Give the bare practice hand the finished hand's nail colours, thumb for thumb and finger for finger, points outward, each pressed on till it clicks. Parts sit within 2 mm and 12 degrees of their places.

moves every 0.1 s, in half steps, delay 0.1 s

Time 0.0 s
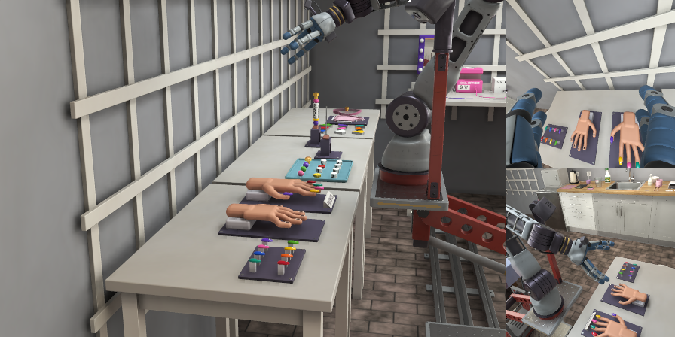C515 R527530708417553481501535594126t518426647i518574647m482574647r482426647e664487681

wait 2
R500502500e499492502
Re498482503
Re497472505
Re496466507
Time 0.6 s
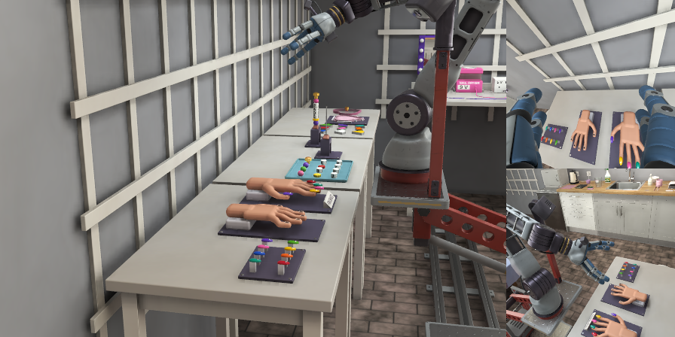C515 R527530708417553481501535593126t518426647i518574647m482574647r482426647e664485682

Re494458508
Re492452509
Re491446510
Re487442513
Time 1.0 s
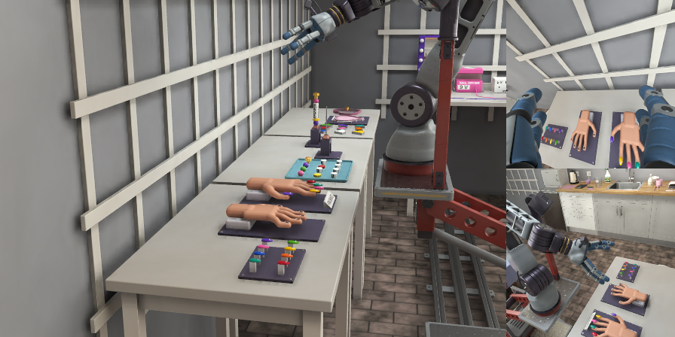C515 R527530708417553481501535594126t518426647i518574647m482574647r482426647e663477683

Re484438513
Re483438515
Re480438515
Re477440516
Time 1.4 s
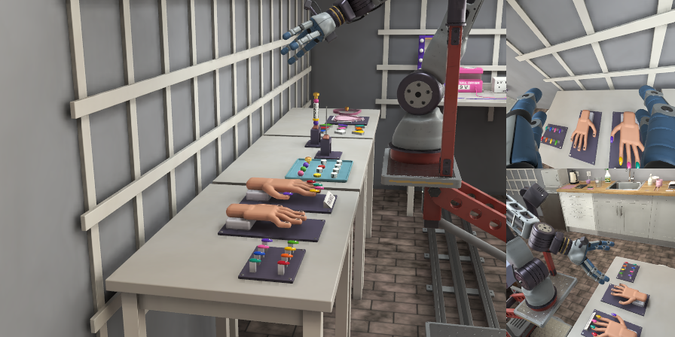C515 R527530708417553481501535594126t518426647i518574647m482574647r482426647e660465686

R500500500e477444516
Re478450514
Re479456513
R500498500e483464510
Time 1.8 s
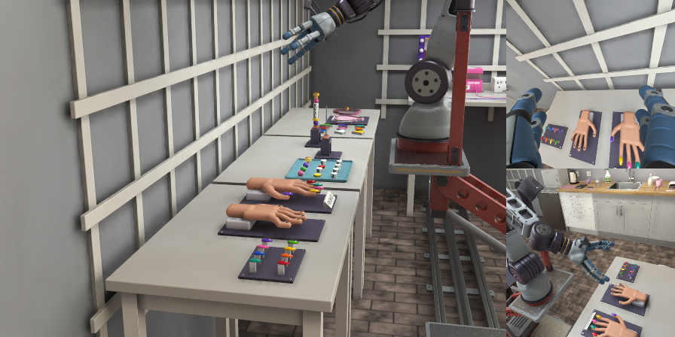C515 R527530708417553481501535594126t518426647i518574647m482574647r482426647e656453689

Re487472508
hold
hold
hold
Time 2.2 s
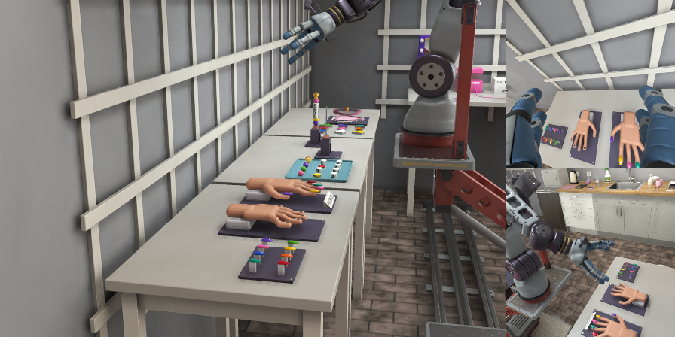C515 R527530708417553481501535594126t518426647i518574647m482574647r482426647e653447691

hold
hold
R494500494t500501500
R487502484499498497500t500504500i500496500m500496500r500504500
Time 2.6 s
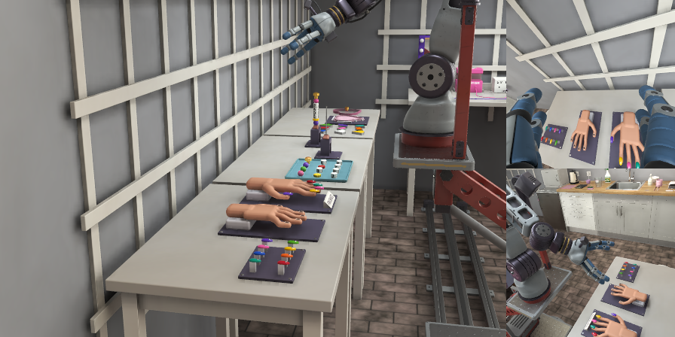C515 R526530708417553481501535594126t518426647i518574647m482574647r482426647e653447691

R480510472499496494500t500507500i500493500m500493500r500507500
R476516464498496492500t500509500i500490500m500490500r500510500
R473526451498496489500t500510500i500490500m500490500r500510500
R473532441496496488500t500508500i500490500m500490500r500510500
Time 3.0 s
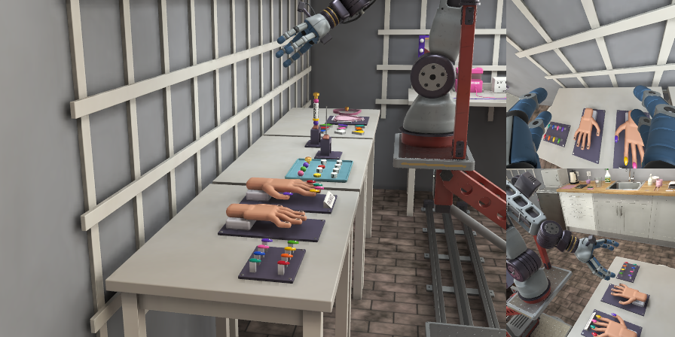C515 R522533701420556479501536593114t518435647i518564647m482564647r482436647e649446694

R475538437499496487500t500507500i500489500m500489500r500511500
R478540437500496486500t500505500i500489500m500489500r500511500
R476540436500498486500t500506500i500489500m500489500r500511500
R476538436501498488500t500506500i500489500m500489500r500511500
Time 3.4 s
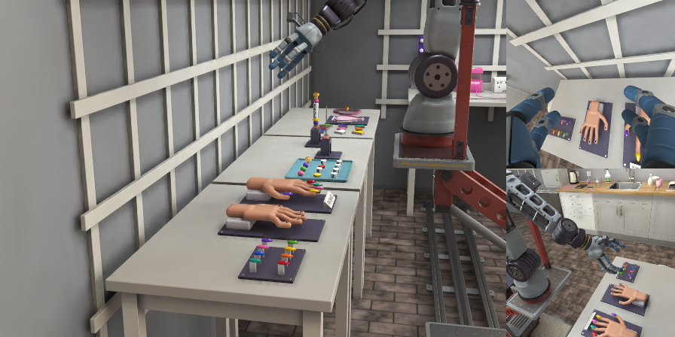C515 R517541688427564476502537593091t518444647i518551647m482551647r482449647e640444699

R477536434502498489500t500507500i500489500m500489500r500511500
R478536432503498488500t500508500i500489500m500489500r500511500
R480536433505500489500t500509500i500489500m500489500r500511500
R483536433504500491500t500509500i500488500m500488500r500512500
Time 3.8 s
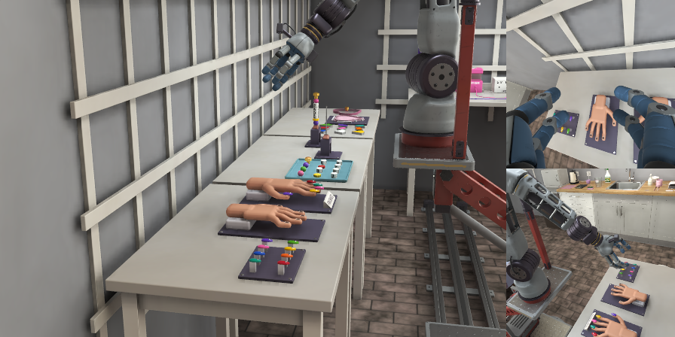C515 R512549674433571477504535594069t518453647i518538647m482538647r482462647e627444699

R486536431504500491500t500508500i500488500m500488500r500512500
R486538431506500492500t500509500i500488500m500488500r500512500
R489536430507500493500t500510499i500488499m500488499r500512499
R491536431507502493500t500511500i500494500m500494500r500506500
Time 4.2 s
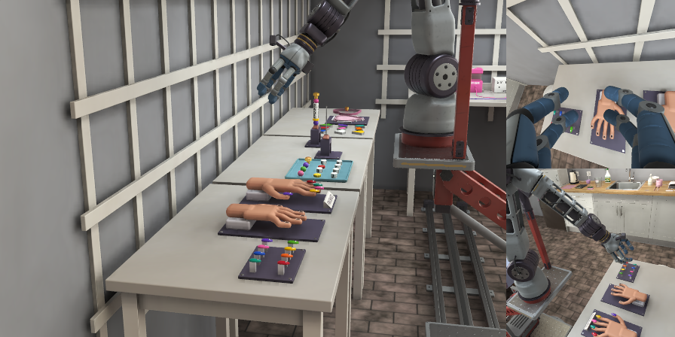C515 R509557660437576480507530595044t518465647i518524647m482524647r482476647e615445695

R494536431507502493500t500511500i500495500m500495500r500505500
R496538430509502494500t500511500i500498500m500498500r500502500
R499538430508502496500t500504499i500493498m500493498r500507498
R502538429508502496500t500512495i500480492m500480492r500520492
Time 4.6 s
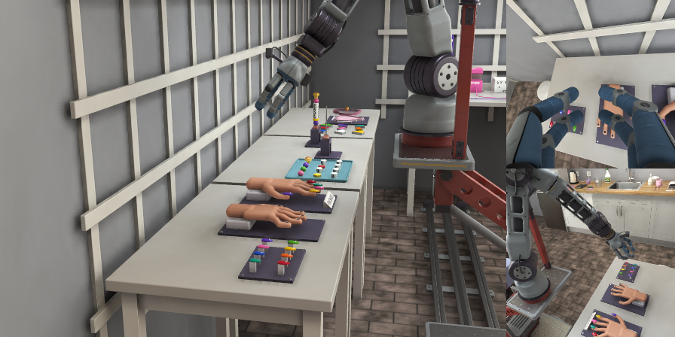C515 R508565645441579486510524597024t518478647i518518647m482518647r482482647e605448686

R505538431507504497500t500502500i500501500m500501500r500499500
R506538430508504498500t500504499i500497499m500497499r500503499
R508540431510502499500t500497503i500511504m500510504r500490504
R510542432508504498500
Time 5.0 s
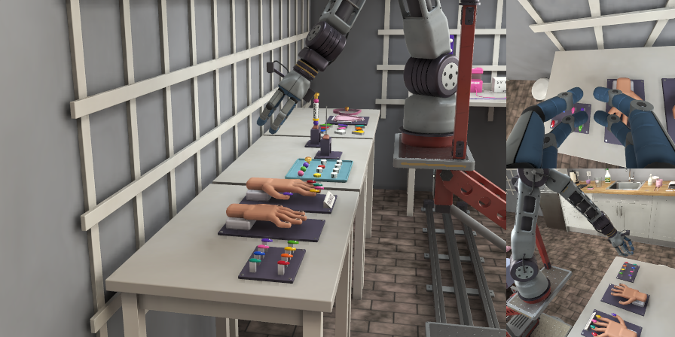C515 R509573630442581493513518598012t518483645i518512645m482512645r482488645e597452675

R511540433507504500500t500499501i500506502m500506502r500494502
R513542431509504501500
R514544432509504501500
R517546435509504501500
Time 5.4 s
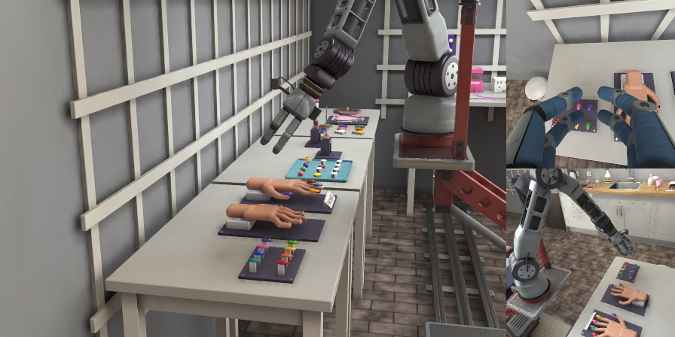C515 R511582616442582500516512598020t518482646i518518647m482518647r482482647e592459662

R518546437509506504500
R517548439509506504500
R518550445509506504500
R518550452508506503500
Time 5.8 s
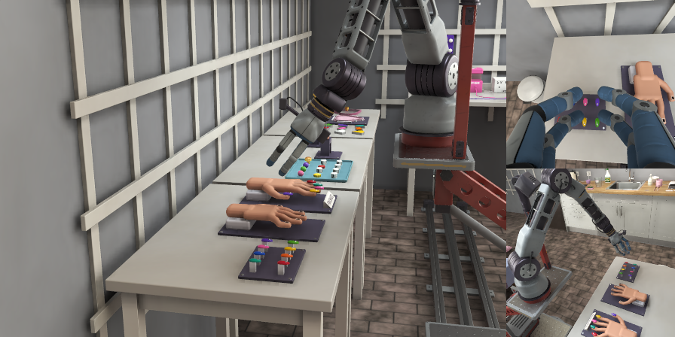C515 R514592603441580508520505598020t518482646i518518647m482518647r482482647e589468647

R516544462508506503500
R511536473505504503500
R508524481503502502500
R505516489502502501500
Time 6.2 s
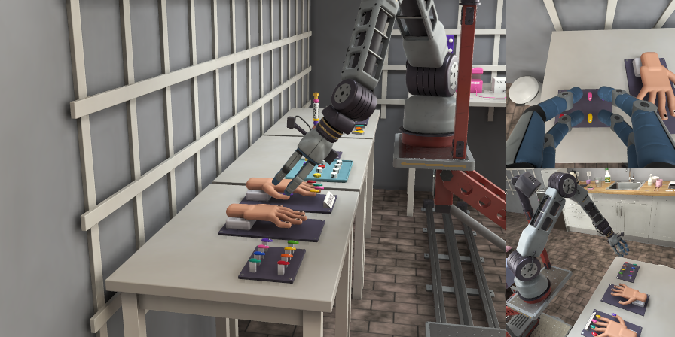C515 R517601596439578514524501597020t518482646i518518647m482518647r482482647e588476636

hold
hold
hold
R499512502
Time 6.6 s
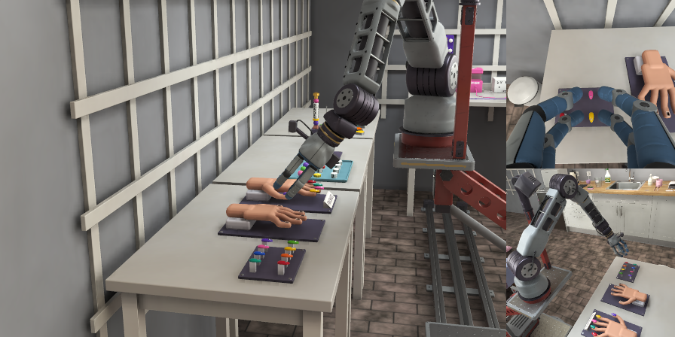C515 R518602595439578515524500597020t518482646i518518647m482518647r482482647e587478634

R497526501
R496546499
R496560499
R494578501
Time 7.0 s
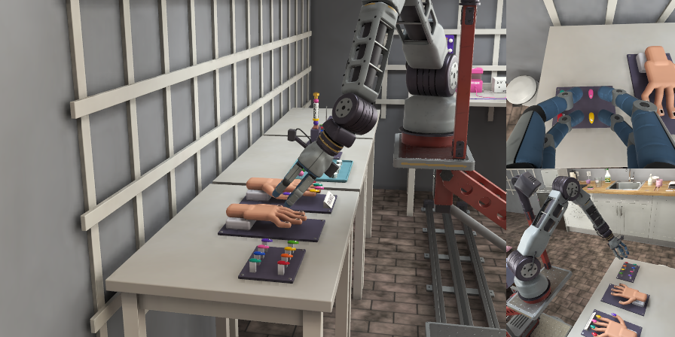C515 R517609595439578515524500597020t518482646i518518647m482518647r482482647e586482632

R494584501
R494576501
R494558501
R496538502
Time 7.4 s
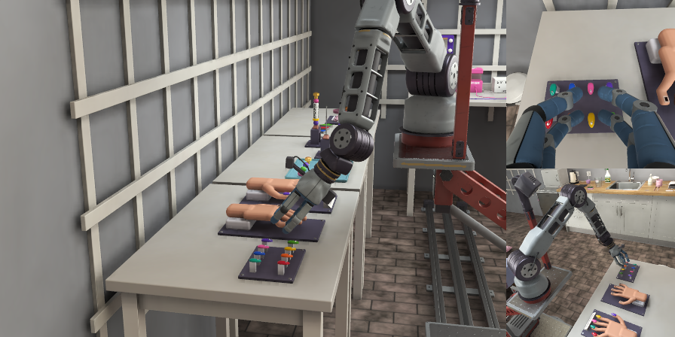C515 R516625595439578515524500597020t518482646i518518647m482518647r482482647e580493625

R497524501500500500500
hold
hold
hold
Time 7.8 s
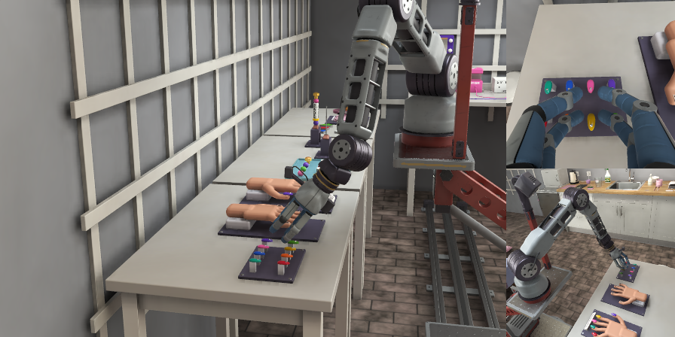C515 R515629596439578515524500597020t518482646i518518647m482518647r482482647e579497623

R503506499t500503500i500497500m500497500r500503500
R503512499t500505498i500491497m500491497r500509497
R504518498t500501500i500499500m500498500r500502500
R503518499t500502499i500496498m500495498r500505498
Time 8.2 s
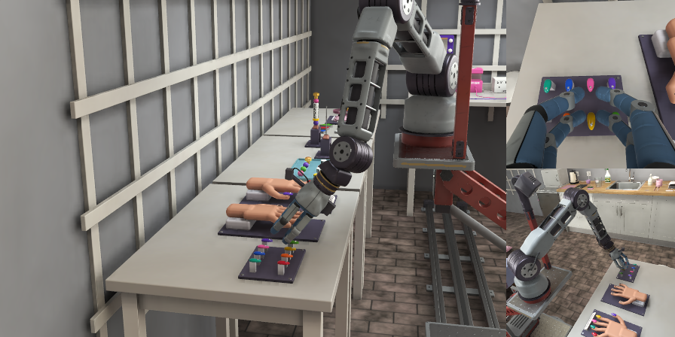C515 R516631595439578515524500597011t518486645i518513645m482513646r482487646e579498623

R503516499t500508497i500488495m500488495r500512495
R500512500t500499500i500499500m500499500r500501500
R500510500t500497502i500505502m500506502r500494502
R500508500m500508503r500492503
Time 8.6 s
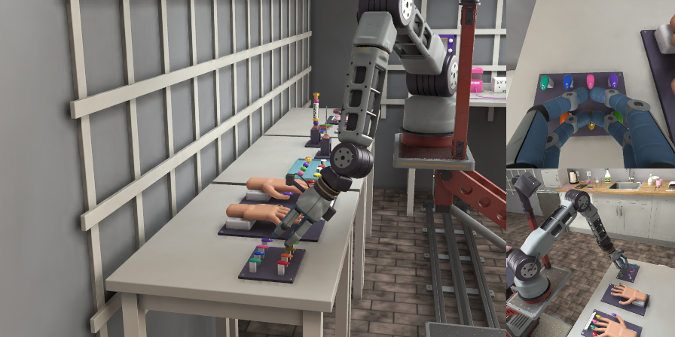C515 R516634595439578515524500597001t518490644i518507643m482507643r482493643e578501621

Ri500505502
hold
hold
Rt500504500i500497500m500497500r500503500
Rt500505500i500495500m500496500r500504500
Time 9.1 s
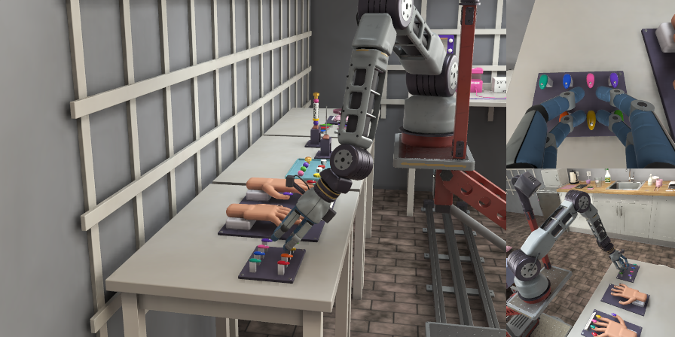C515 R516635595439578515524500597014t518485647i518515647m482515646r482485646e578501621

Rt500505500i500495500m500496500r500504500
Rt500505500i500495500m500496500r500505500
Rt500505500i500495500m500496500r500505500
Rt500505500i500495500m500495500r500505500
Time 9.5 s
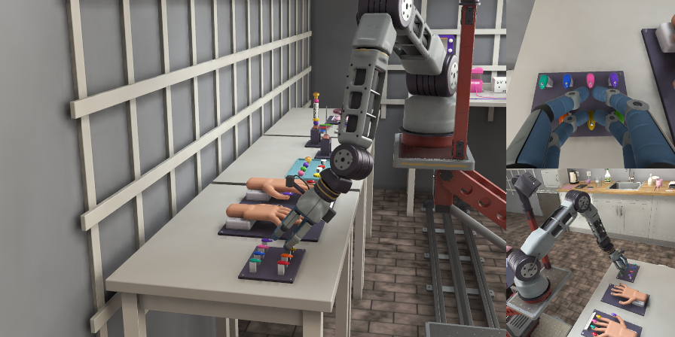C515 R516635595439578515524500597002t518492647i518509647m482510646r482490646e578501621

Ri500495500m500495500r500505500
Rt500502499i500497499m500498499r500502499
Rt500504498i500494497m500495497r500505497
hold
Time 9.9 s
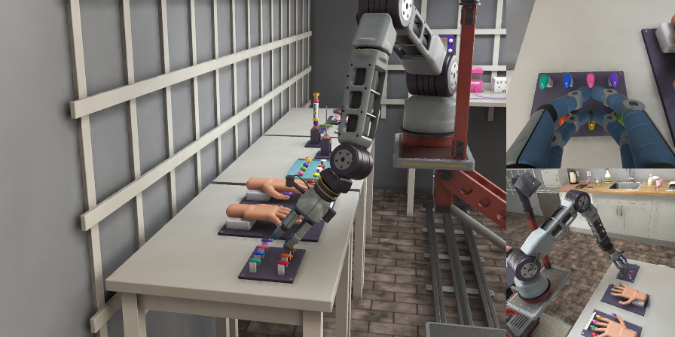C515 R516635595439578515524500597000t518494647i518507647m482508647r482492647e578501621

hold
R500496500t500503498m500495498
R500492500
R500484500
R502480501
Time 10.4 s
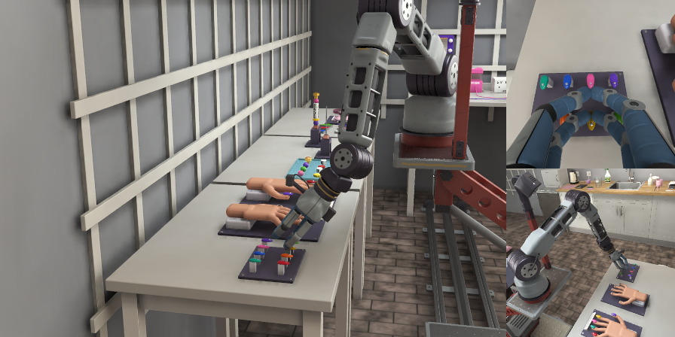C515 R516634595439578515524500597000t518494646i518506647m482508647r482492647e578501621

R503470507i500496498
R504462515
R510462538
R517472564t500503499i500496498
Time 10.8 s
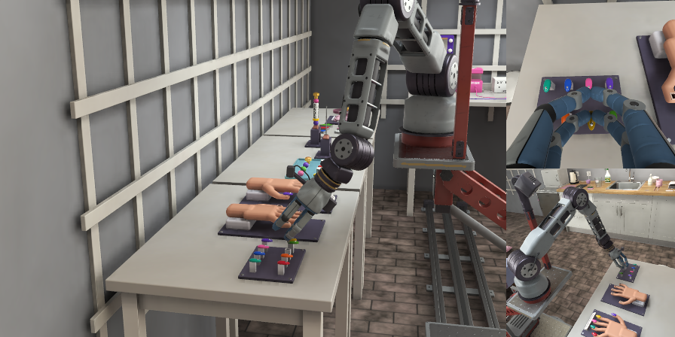C515 R517628597439578515524500597000t518494646i518507646m482509647r482492646e579496624

R523484588
R528494598
R531500605
R531500605i500496498
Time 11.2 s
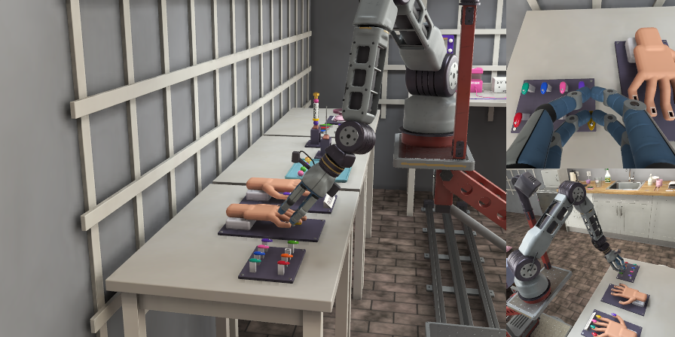C515 R521624613439578515524501597000t518494646i518507646m482509647r482492646e580487631

R531500605
R529500604t500502498
R528502601
R527502593t500502499
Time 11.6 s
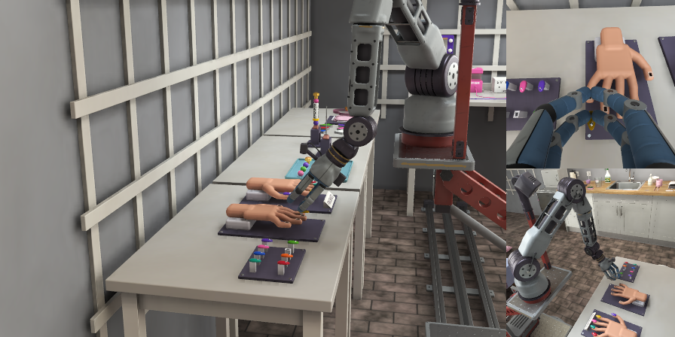C515 R527624632439578515524501597000t518494646i518507646m482509647r482492646e577482638

R524508576
R519512558i500497499
R510514536
R505514518
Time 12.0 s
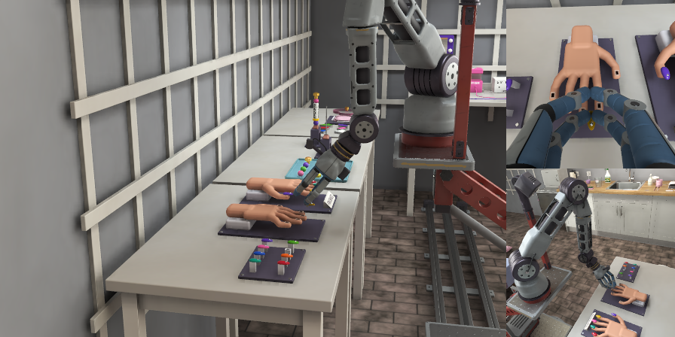C515 R533625651439578515524501597000t518494646i518506646m482509647r482492646e572482643

R501510506
hold
hold
hold
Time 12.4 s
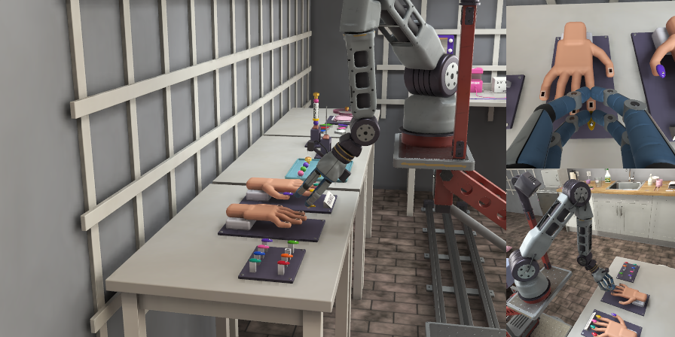C515 R533627654439578515524500597000t518494646i518507646m482509647r482492646e570484643

R489500502
R478502504
R476504508
R481504504500498500500
R488504504
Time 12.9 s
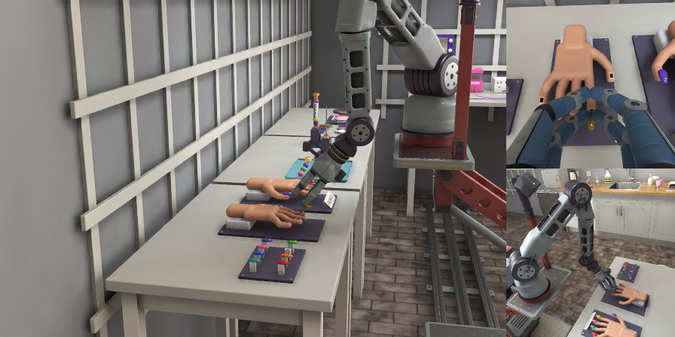C515 R530628655439578515524500597000t518494646i518507646m482509647r482492646e567485645

R494504501
hold
hold
hold
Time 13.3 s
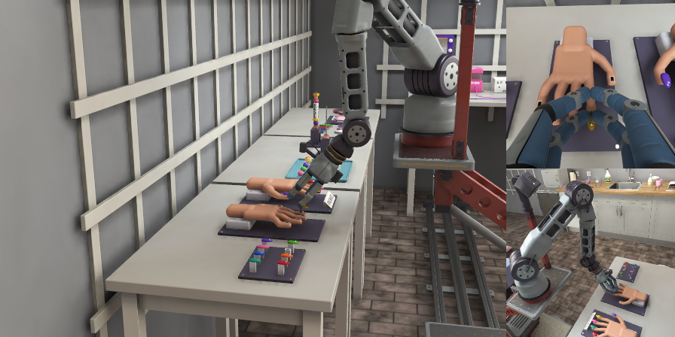C515 R528629655439578515524500597000t518494646i518507646m482509647r482492646e566485645

R500502500
R500506500
R500508500
R500508500
R500508500
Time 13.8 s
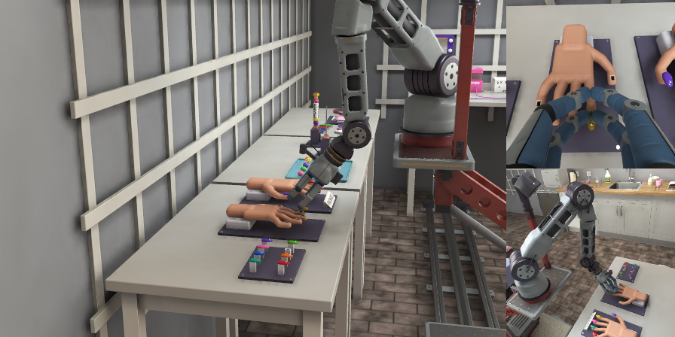C515 R528630655439578515523500597000t518494646i518507646m482509647r482492646e565486645

R500510500i500496498
R501514498
R501514498
R500512500
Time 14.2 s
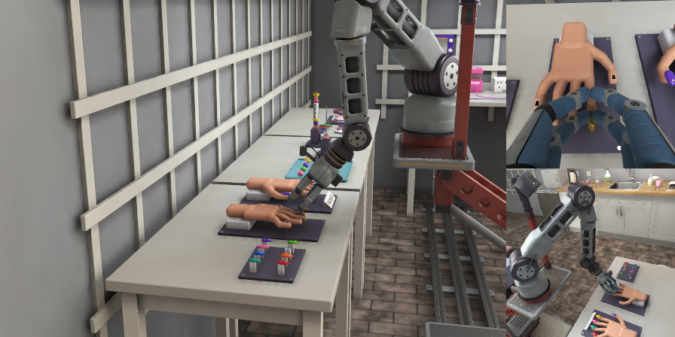C515 R528631655439578515524500597000t518494646i518507646m482509646r482493646e565488644

hold
hold
hold
R502514501
R502516501
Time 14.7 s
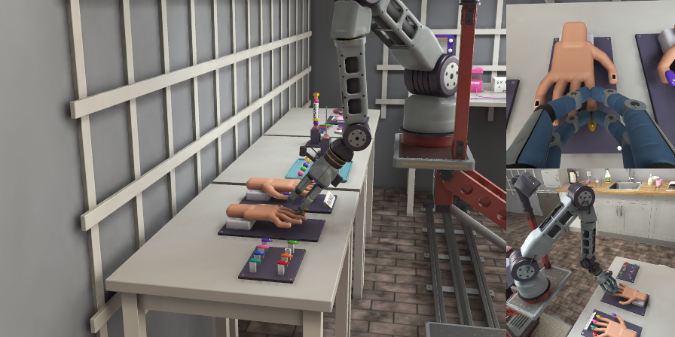C515 R528631655439578515524500597000t518494646i518507646m482509646r482493646e564488644

R503518499
R503518499
R503520499
R502520501
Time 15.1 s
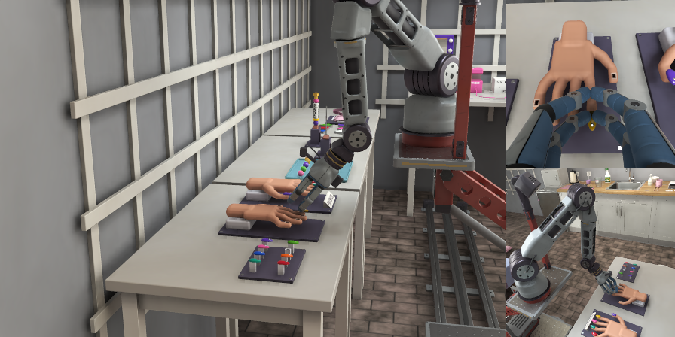C515 R529632655439578515524500597000t518494646i518507646m482510646r482493645e564489644

R500522500
R499524502
Ri500497499
hold
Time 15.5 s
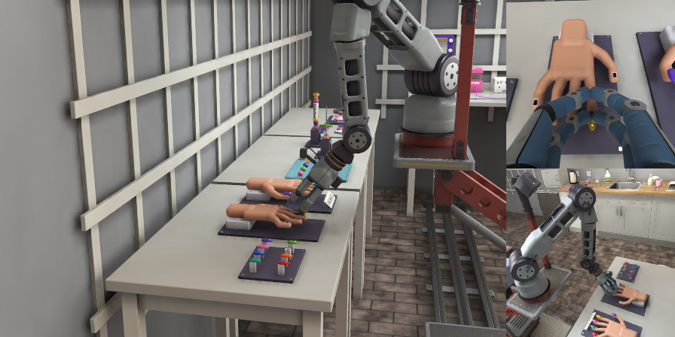C515 R528633655439578515524500597000t518494646i518507646m482510645r482493645e564489643

hold
hold
R499520502
R499522502
R502524501
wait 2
R500512500t500501499i500498499m500495500r500503500
R500502500t500495500i500504500m500500501r500498501
R500498500t500489500i500510500m500506500r500491501
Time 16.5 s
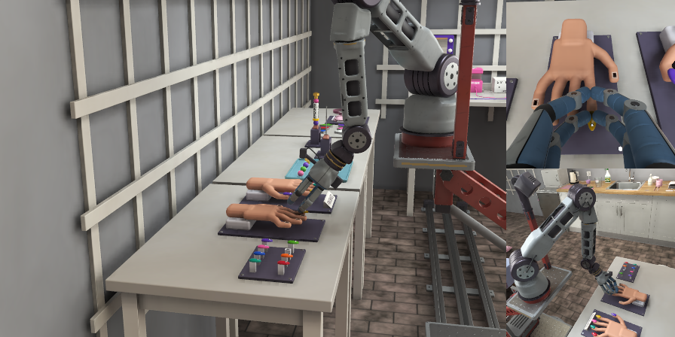C515 R528632655439578515524500597000t518494646i518507646m482510646r482493645e564489644

R500498500t500489500i500512500m500508500r500489501
R500496500i500509501m500509501r500490501
R500492500m500505501r500495501
R498484496
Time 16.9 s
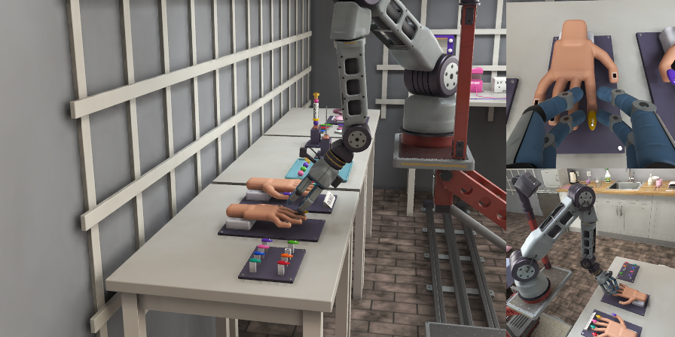C515 R528632655439578515523500597019t518482646i518517646m482516646r482483646e564488644

R493478488t500500501i500499500
R485478473i500499500
R472480455
R461488435
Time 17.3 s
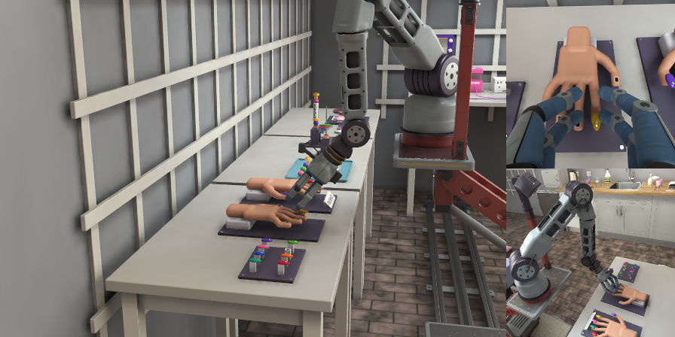C515 R527628652439578515524500597021t518482647i518518647m482518647r482481647e567485645

R456494422
R453500415
R452500414
R452500414
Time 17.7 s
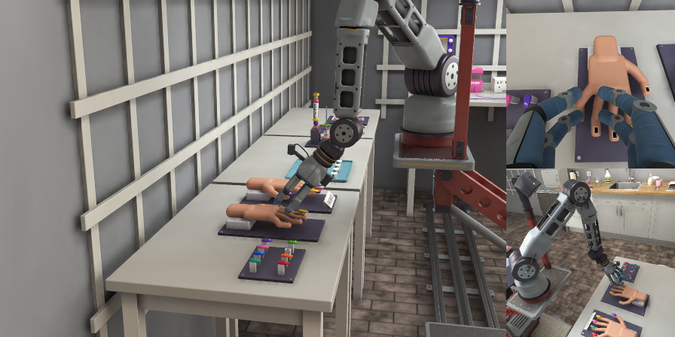C515 R518626637439578515524500597020t518482647i518518647m482518647r482481647e570485641

R452500414501500503500
R454504418
R458506423
R467514442
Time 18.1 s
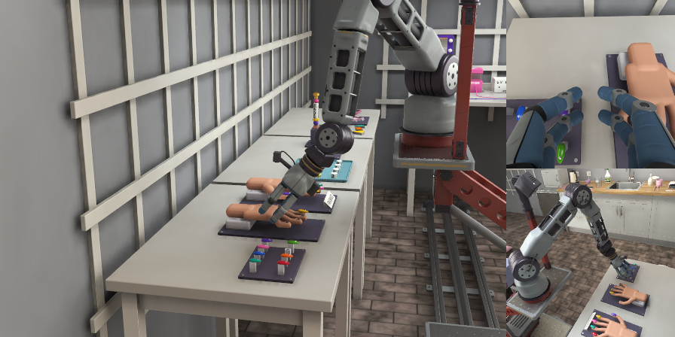C515 R508626619438577516524500597020t518482647i518518647m482518647r482481647e571490635

R477522458
R487524477
R495518489
R498510499
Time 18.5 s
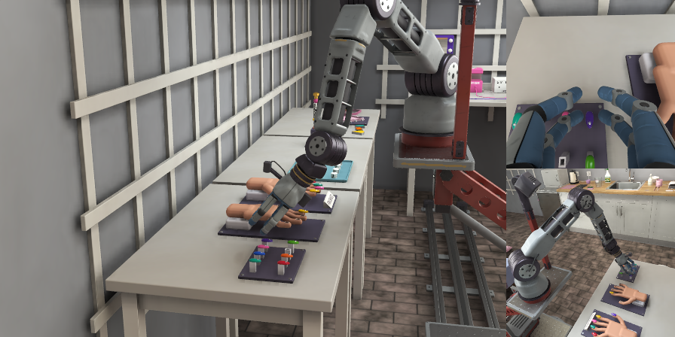C515 R503630610438577515524500597020t518482647i518518647m482518647r482481647e569497631

hold
hold
R500500500
Rt500503500i500498500m500498500r500503500
R500506500t500503499i500496499m500497499r500504499
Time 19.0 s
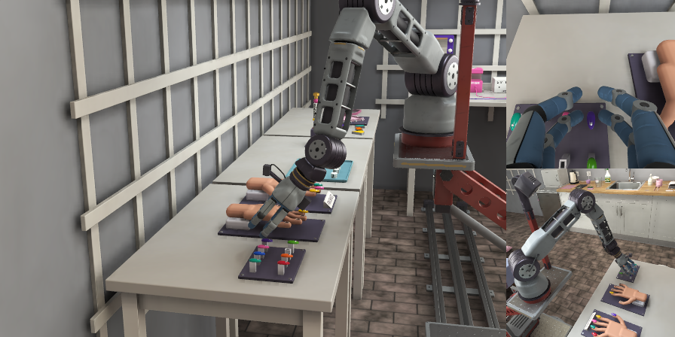C515 R503632610438577515524500597020t518482647i518518647m482518647r482481647e569498631

R500512500t500509496i500487495m500487495r500514495
R500514500t500501500i500499500m500499500r500502500
R500512500t500505499i500493498m500494498r500507498
R500510500t500497502i500505502m500504502r500495502
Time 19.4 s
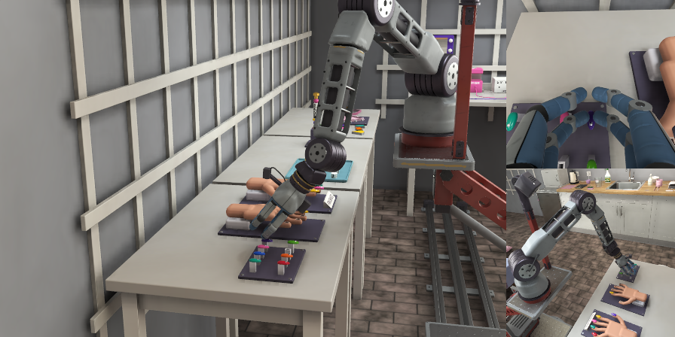C515 R503633610438577515524500597006t518488645i518510644m482511644r482490645e568499630

R500506500
Rm500504502
R500502500
hold
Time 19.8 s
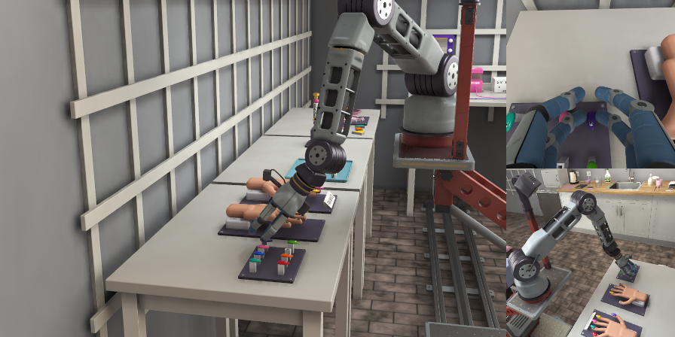C515 R503635610438577515524500597013t518485647i518514646m482514646r482486646e568501630

hold
Rt500502500i500499500m500499500r500501500
Rt500505500i500496500m500495500r500505500
Rt500505500
Rt500505500i500496500m500495500r500505500
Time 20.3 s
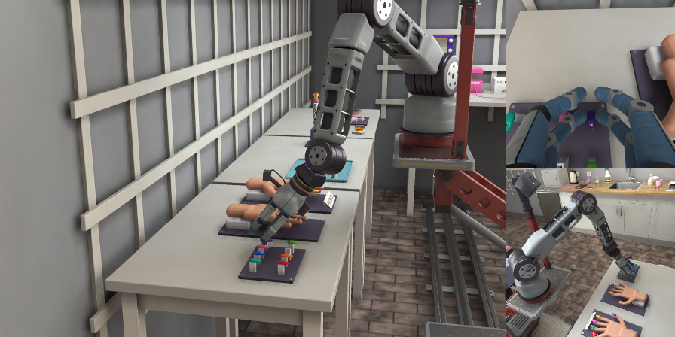C515 R503635610438577515524500597008t518489647i518513646m482512647r482488647e568501629

Rt500505500i500496500m500495500r500505500
Rt500505500i500496500m500495500r500505500
Ri500496500m500495500r500505500
Ri500496500
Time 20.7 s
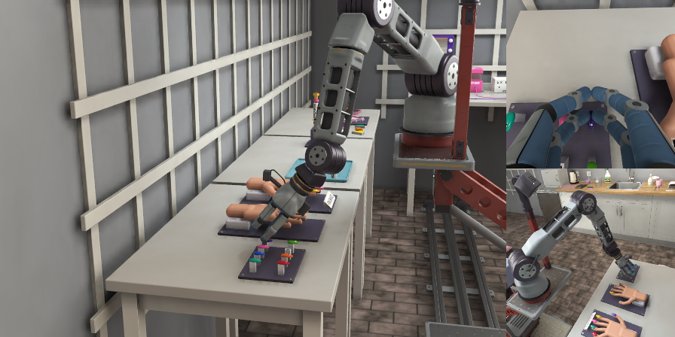C515 R503635610438577515524500597000t518494647i518508647m482508648r482492647e568501629

Rt500503499i500496499m500494498r500506498
Rt500505498i500494498m500492497r500508497
hold
R500500500t500505498
R500498500
R500492500
R500486500
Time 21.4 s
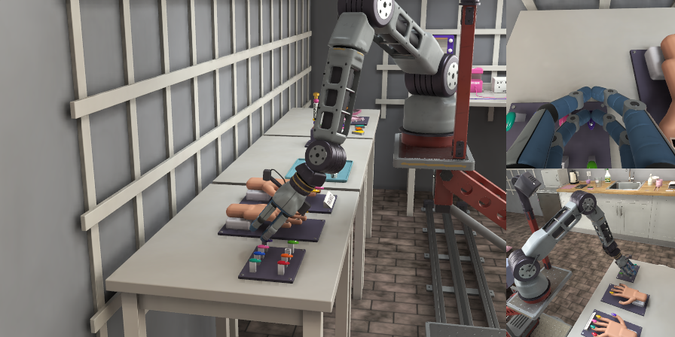C515 R503635610438577515524500597000t518495647i518508647m482508648r482492648e568500630

R500478500
R501470506t500504498i500495497
R503462517
R511466541
